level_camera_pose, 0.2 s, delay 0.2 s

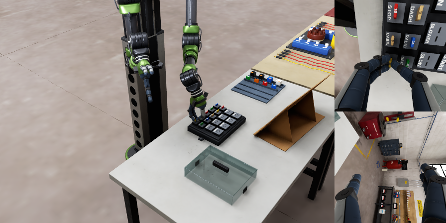R -101 708 1164, 22 17 -96, 4 -99 -17, 126, tips 0 -75 146, 12 74 147, -12 74 147. L 109 1066 1413, -8 99 8, 74 11 -66, 0, tips 0 9 145, 12 -8 147, -12 -8 146. Base. Camera 1966, -2 58 81, 100 4 0
R475677541522517404504401483126t500500500i500500500m500500500 L527766603492599508574511434000t500500500i500500500m500500500 B500500500

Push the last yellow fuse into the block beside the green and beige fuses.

L527769603t500488494i500510495m500510495
